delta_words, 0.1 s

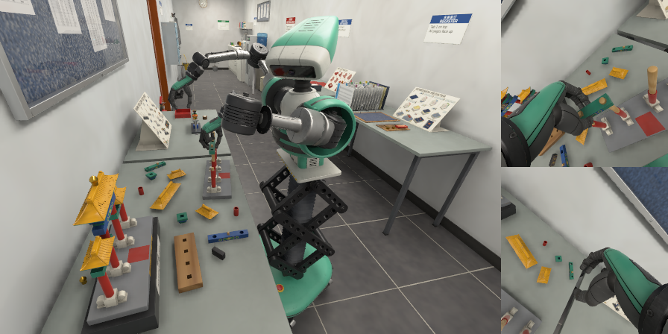R -312 323 1122, 0 100 0, -95 0 -30, 41, tips 15 19 124, 24 75 125, 6 75 125, -10 40 66, -21 39 59. L -151 438 937, 1 100 -2, 99 0 12, 19, tips 15 -30 124, 25 -63 125, 6 -64 125, -10 -43 56, -22 -42 51. Base. Camera 672, 2 50 87, 100 -3 0

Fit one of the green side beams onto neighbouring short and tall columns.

R right 0 close 1t500500500i500499500r500500499l499500499 L down 24 tipaway 0 close 15t502484495i499509497m499507497r500501500l501501501
